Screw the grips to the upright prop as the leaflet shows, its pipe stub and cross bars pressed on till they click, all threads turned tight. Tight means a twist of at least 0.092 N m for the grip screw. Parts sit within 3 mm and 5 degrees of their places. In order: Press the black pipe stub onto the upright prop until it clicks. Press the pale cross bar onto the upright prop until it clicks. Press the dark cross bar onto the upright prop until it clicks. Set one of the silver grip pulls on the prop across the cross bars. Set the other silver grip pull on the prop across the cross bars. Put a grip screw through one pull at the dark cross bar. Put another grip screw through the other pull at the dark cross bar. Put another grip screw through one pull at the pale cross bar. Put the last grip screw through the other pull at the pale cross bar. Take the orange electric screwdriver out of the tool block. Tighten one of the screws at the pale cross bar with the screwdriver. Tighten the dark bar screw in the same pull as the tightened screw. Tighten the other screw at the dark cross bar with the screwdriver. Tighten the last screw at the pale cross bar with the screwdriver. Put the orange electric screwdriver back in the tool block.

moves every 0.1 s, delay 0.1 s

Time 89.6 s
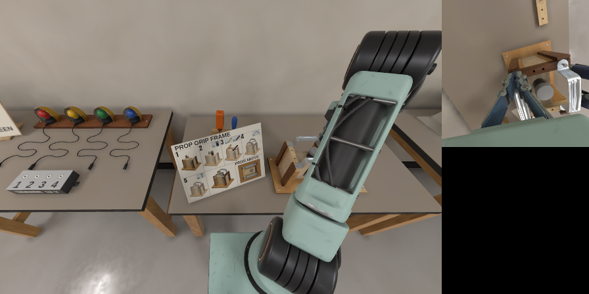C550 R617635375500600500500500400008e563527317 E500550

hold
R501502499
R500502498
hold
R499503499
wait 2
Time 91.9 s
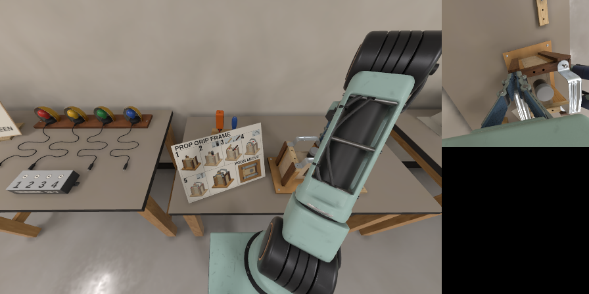C550 R617635375500600501501501400008e564526317 E500550

R500503499
hold
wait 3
R499503499
R497503498
R497503499
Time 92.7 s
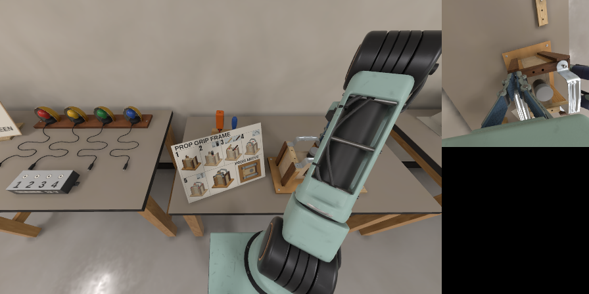C550 R617635375501600500500500400008e563526316 E500550

R496503499
R496503500
R495503501
hold
R498502502
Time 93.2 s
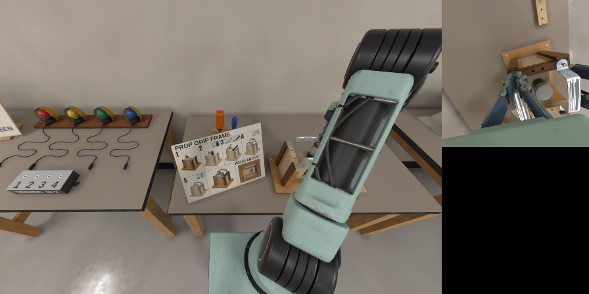C550 R616635375501600500500500400008e562526317 E500550

hold
R499501500
R499502500
R499502500
R499502500
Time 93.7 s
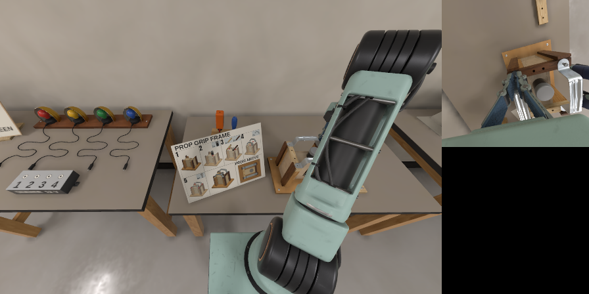C550 R616636375500600500500500400008e563526317 E500550

R499503500
R499504500
R500504500
R500504500499500500500
R500503500
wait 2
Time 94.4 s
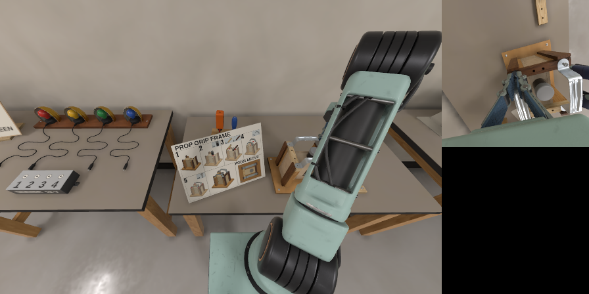C550 R616636375501600499500499400008e563527317 E500550

hold
R499502500
R500502501
R501503501
R501503500
hold
R501502499
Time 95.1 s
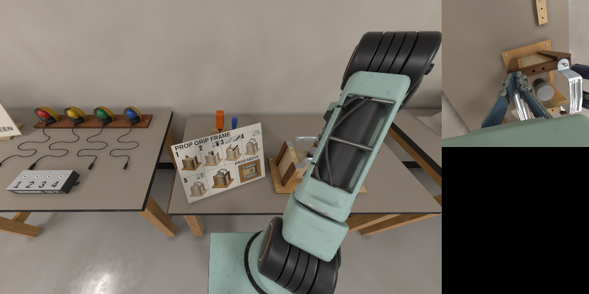C550 R616636375501600499500499400008e563527318 E500550

hold
R500503499
R499503498
hold
R499502499
R499503500
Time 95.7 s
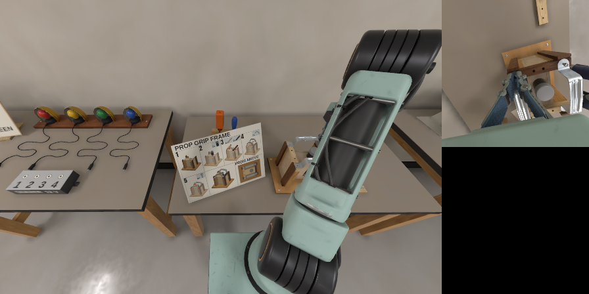C550 R616636375501600500500500400008e563526317 E500550

R498503500
hold
R499502501
R499503502
hold
R500502502
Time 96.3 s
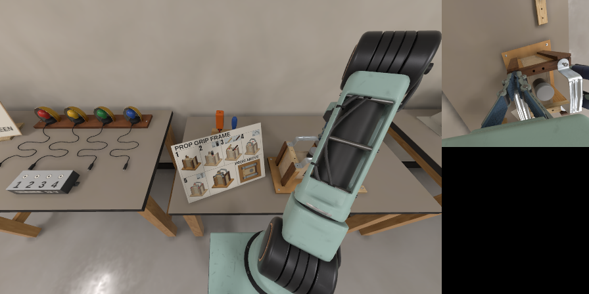C550 R616636375501600499500499400008e563527318 E500550

hold
R501503503
R502503502
hold
R502502501
R503502501
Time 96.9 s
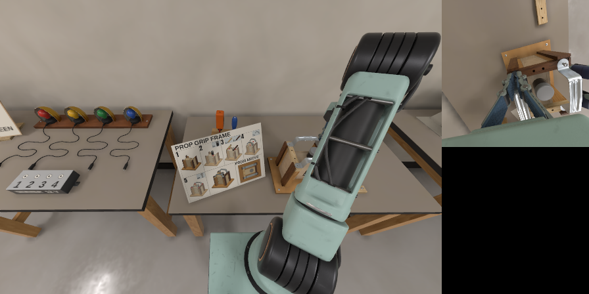C550 R616636375500600499500499400008e563527318 E500550

R503502500
R503502499
R503503498
R502502498
R502502497
R502503497
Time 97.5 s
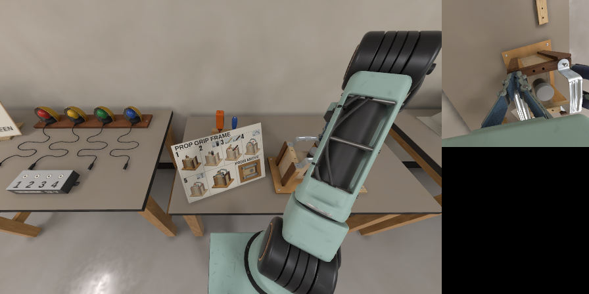C550 R616636375500600500501500400008e563526317 E500550

R501503496
R500503496
R499502496
hold
R500500500500500500500
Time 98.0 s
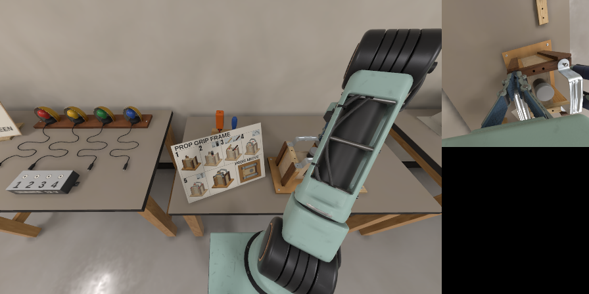C550 R616636375501600500501500400008e562526316 E500550

hold
hold
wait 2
R500500500500500500514
hold
hold
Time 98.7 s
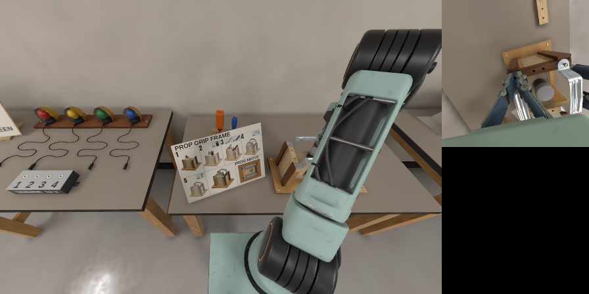C550 R616636375501600500501500400010e562526317 E500550

hold
hold
hold
R500488500
R501475499
R504462499
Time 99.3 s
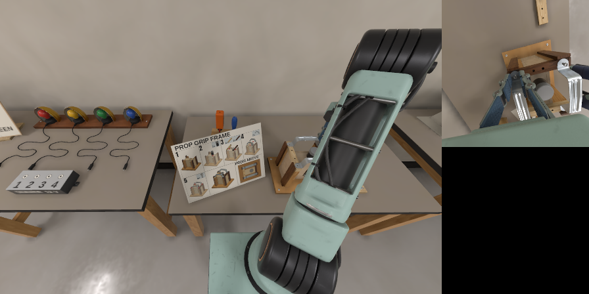C550 R616633375501600500501500400022e561524315 E500550

R511460498
R528474495
R543493492
R550508490
R549514488
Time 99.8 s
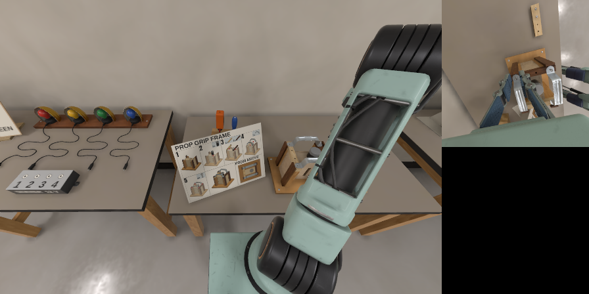C550 R627620373501600500501500400022e566525313 E500550

R546518483
R541522480
R536527475
R532529471500501500500
R528531468
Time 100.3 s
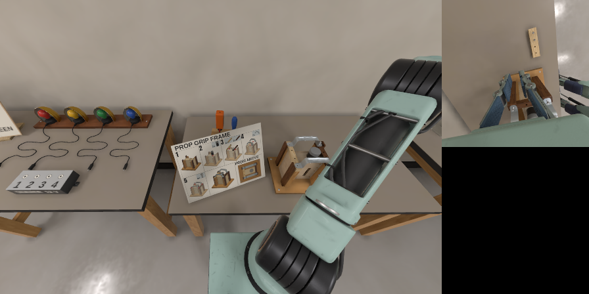C550 R650630363500600500501500400022e581536313 E500550

R523532467
R519534467
R517536469
R515541472
R513543477
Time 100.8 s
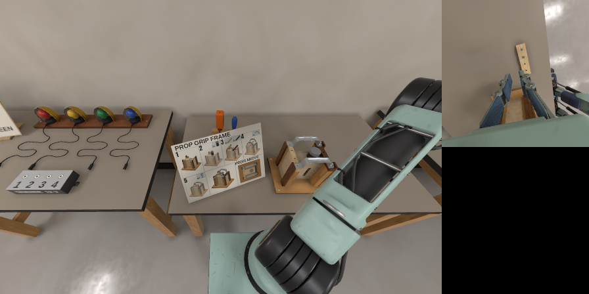C550 R664651344500600500500500400022e593544308 E500550

R509544483
R506542489
R503531495
R501520499
R500509500
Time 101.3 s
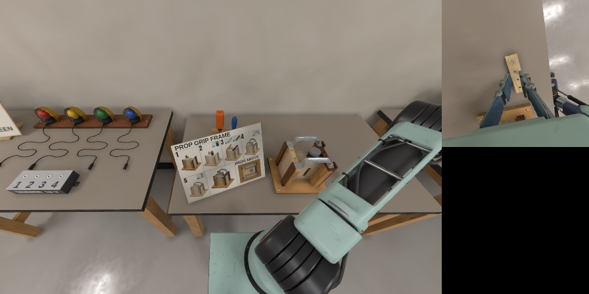C550 R667671337500600500500500400022e599554308 E500550

hold
hold
hold
hold
R500508500
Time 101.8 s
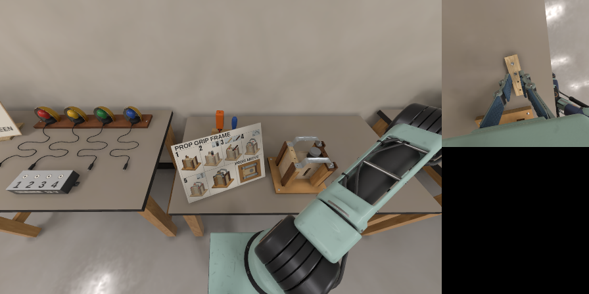C550 R667673337500600500500500400022e599555308 E500550

R500516500
R500518500
R500513500
R500507501
hold
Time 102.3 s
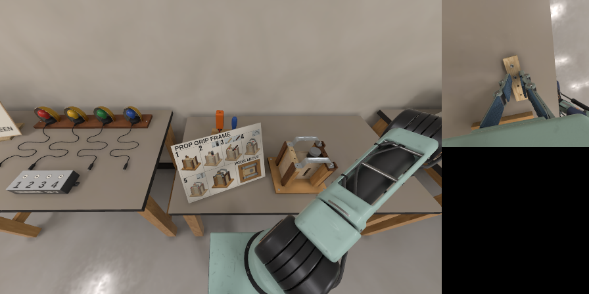C550 R667680337500600500500500400022e600559309 E500550

hold
hold
R500500500500500500478
hold
hold
hold
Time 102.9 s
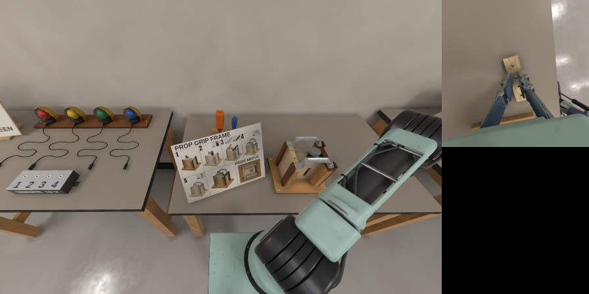C550 R667680337500600500500500400008e600559309 E500550

hold
hold
hold
hold
R500487500
R499472500
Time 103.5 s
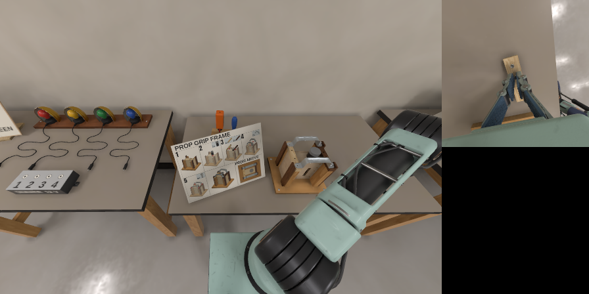C550 R667678337500600500500500400008e600558308 E500550

R495458500
R489452500
R480451501
R472453502
R467458503
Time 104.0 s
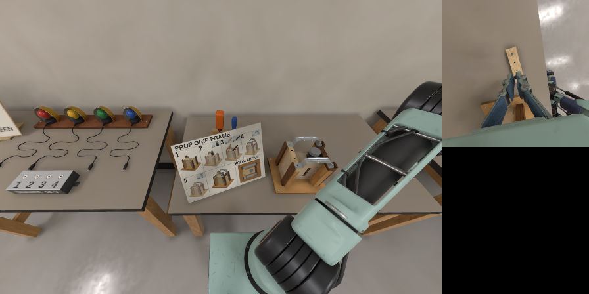C550 R661656338501600501500501400008e593543307 E500550

R463461503
R459463503
R458465503
R457467504
R456469504
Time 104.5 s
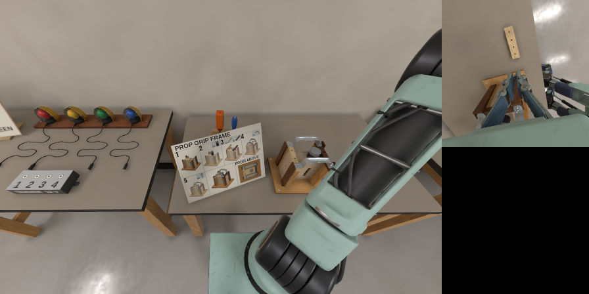C550 R638633340501600500500500400008e571519301 E500550

R454470504
R453472504
R452474504
R450475504
R450478504500499502500
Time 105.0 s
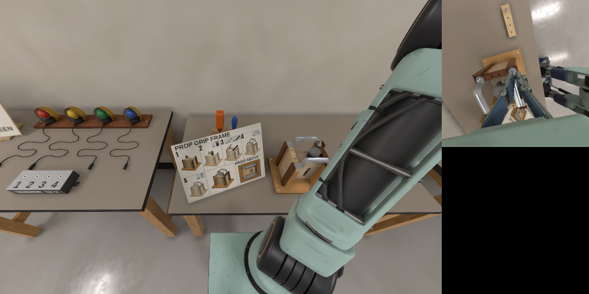C550 R612618342501600500500500400008e552506291 E500550

R449481504
R448484504
R449490504
R457507504
R467524503
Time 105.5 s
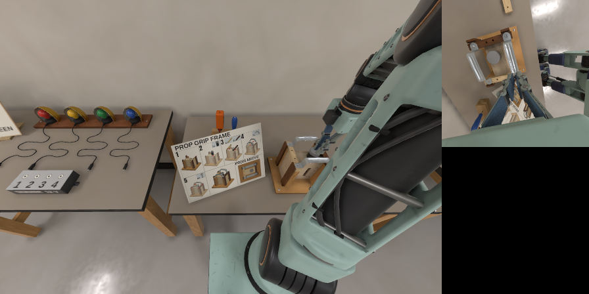C550 R587611344500600501501501400008e542501281 E500550

R482539502
R494544501
R500536500
R500523499
R500511500
